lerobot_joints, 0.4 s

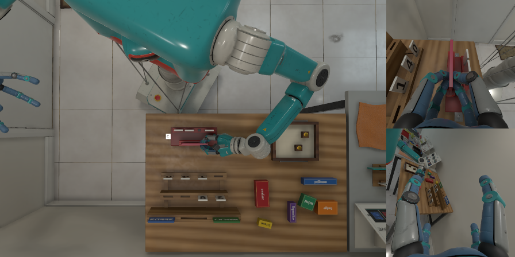R joints 35 47 -5 118 115 -62 64, 406 -145 453, 10 98 -15, 99 -12 -10, 126, tips 0 -73 123, 72 0 123, 0 72 123, -72 0 123. L joints -29 46 9 125 -88 61 -105, 277 322 122, 39 -70 -59, -39 -71 59, 6, tips 0 10 123, 9 0 123, 0 -9 123, -10 0 122. Torso joints 510. Base. Camera 253 265 1048, -1 -1 -100, -49 87 0
{"right_j1.pos": 34.7, "right_j2.pos": 47.5, "right_j3.pos": -4.6, "right_j4.pos": 118.1, "right_j5.pos": 115.0, "right_j6.pos": -62.3, "right_j7.pos": 64.4, "right_grip.pos": 100, "right_thumb_x.pos": 0.0, "right_thumb_y.pos": -72.6, "right_thumb_z.pos": 123.2, "right_index_x.pos": 72.4, "right_index_y.pos": 0.0, "right_index_z.pos": 123.3, "right_middle_x.pos": 0.0, "right_middle_y.pos": 72.4, "right_middle_z.pos": 123.3, "right_ring_x.pos": -72.4, "right_ring_y.pos": 0.0, "right_ring_z.pos": 123.3, "left_j1.pos": -28.8, "left_j2.pos": 46.3, "left_j3.pos": 9.3, "left_j4.pos": 124.7, "left_j5.pos": -87.7, "left_j6.pos": 60.7, "left_j7.pos": -105.2, "left_grip.pos": 5, "left_thumb_x.pos": 0.0, "left_thumb_y.pos": 10.4, "left_thumb_z.pos": 122.5, "left_index_x.pos": 8.7, "left_index_y.pos": 0.0, "left_index_z.pos": 122.6, "left_middle_x.pos": 0.0, "left_middle_y.pos": -9.3, "left_middle_z.pos": 122.7, "left_ring_x.pos": -10.2, "left_ring_y.pos": 0.0, "left_ring_z.pos": 122.2, "t1.pos": 509.8, "forward.pos": 0.0, "left.pos": 0.0, "turn_left.pos": 0.0}

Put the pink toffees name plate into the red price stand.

{"right_j1.pos": 34.7, "right_j2.pos": 47.5, "right_j3.pos": -4.6, "right_j4.pos": 118.1, "right_j5.pos": 115.0, "right_j6.pos": -62.3, "right_j7.pos": 64.4, "right_grip.pos": 100, "right_thumb_x.pos": 0.0, "right_thumb_y.pos": -72.5, "right_thumb_z.pos": 123.2, "right_index_x.pos": 72.3, "right_index_y.pos": 0.0, "right_index_z.pos": 123.3, "right_middle_x.pos": 0.0, "right_middle_y.pos": 72.3, "right_middle_z.pos": 123.3, "right_ring_x.pos": -72.3, "right_ring_y.pos": 0.0, "right_ring_z.pos": 123.3, "left_j1.pos": -28.1, "left_j2.pos": 46.5, "left_j3.pos": 7.4, "left_j4.pos": 124.5, "left_j5.pos": -90.5, "left_j6.pos": 60.3, "left_j7.pos": -103.8, "left_grip.pos": 0, "left_thumb_x.pos": -1.0, "left_thumb_y.pos": -4.6, "left_thumb_z.pos": 112.5, "left_index_x.pos": -13.3, "left_index_y.pos": -2.0, "left_index_z.pos": 106.7, "left_middle_x.pos": -2.0, "left_middle_y.pos": 10.7, "left_middle_z.pos": 108.6, "left_ring_x.pos": 8.8, "left_ring_y.pos": -2.0, "left_ring_z.pos": 110.2, "t1.pos": 509.8, "forward.pos": -0.1, "left.pos": 0.0, "turn_left.pos": 0.0}
